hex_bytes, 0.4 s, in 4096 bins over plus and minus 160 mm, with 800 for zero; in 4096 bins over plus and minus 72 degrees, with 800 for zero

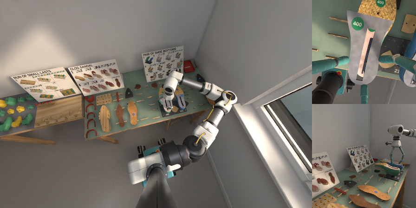R 88 915 405, 0 100 0, 100 0 -6, 67, tips 0 -40 199, 35 20 200, -34 20 199. Base. Camera 1879, 0 91 41, 100 0 0

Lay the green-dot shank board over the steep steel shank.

7CA862883806803800B2D800800800800800800800800800800800800
